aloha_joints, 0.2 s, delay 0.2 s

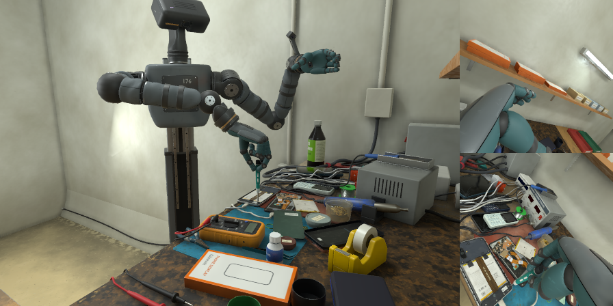R joints 88 4 -99 87 78 -38 17, 395 192 122, 3 12 -99, 30 95 12, 1, tips 14 38 123, 25 55 126, 6 53 124, -10 43 56, -22 42 51. L joints -28 48 87 132 88 -64 70, 321 388 411, 79 -56 -24, -61 -76 -23, 96, tips 15 12 123, 21 -106 124, 4 -106 125, -13 -107 122, -28 -104 102. Torso joints 689. Camera 1174 -46 342, -96 20 -22, 20 98 -1
[-0.480, 0.831, 1.510, 2.296, 1.532, -1.110, 1.221, 1.00, 0.015, 0.012, 0.123, 0.021, -0.106, 0.124, 0.004, -0.106, 0.125, -0.013, -0.107, 0.122, -0.028, -0.104, 0.102, 1.543, 0.069, -1.723, 1.516, 1.361, -0.663, 0.290, 0.01, 0.014, 0.038, 0.123, 0.025, 0.055, 0.126, 0.006, 0.053, 0.124, -0.010, 0.043, 0.056, -0.022, 0.042, 0.051, 0.689]

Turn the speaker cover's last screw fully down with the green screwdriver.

[-0.481, 0.837, 1.512, 2.293, 1.531, -1.112, 1.225, 1.00, 0.015, 0.012, 0.123, 0.021, -0.106, 0.124, 0.004, -0.106, 0.125, -0.013, -0.107, 0.122, -0.028, -0.104, 0.102, 1.477, -0.010, -1.663, 1.666, 0.788, -1.076, 1.149, 0.00, 0.016, 0.047, 0.121, 0.023, 0.049, 0.124, 0.006, 0.050, 0.123, -0.010, 0.043, 0.056, -0.022, 0.042, 0.050, 0.687]
